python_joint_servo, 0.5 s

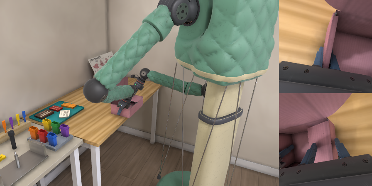R joints 2 -2 -32 97 16 -76 -3, 589 153 79, 20 44 -88, 59 -77 -25, 52. L joints 2 52 -53 114 7 -72 93, 471 332 22, 34 21 -92, 52 -86 0, 14. Torso joints 945. Base. Camera -789 1015 798, 76 -52 -39, -55 -84 3
right.servo_j([0.040, -0.029, -0.561, 1.690, 0.274, -1.319, -0.048])
right.gripper.move(0.052)
left.servo_j([0.040, 0.906, -0.926, 1.985, 0.123, -1.255, 1.616])
left.gripper.move(0.014)
torso.move(0.945)
base.move(0.000, 0.000, 0.000)

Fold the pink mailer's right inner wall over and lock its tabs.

right.servo_j([0.020, -0.042, -0.615, 1.636, 0.016, -1.251, 0.056])
right.gripper.move(0.038)
left.servo_j([0.037, 0.903, -0.928, 1.979, 0.105, -1.248, 1.622])
left.gripper.move(0.013)
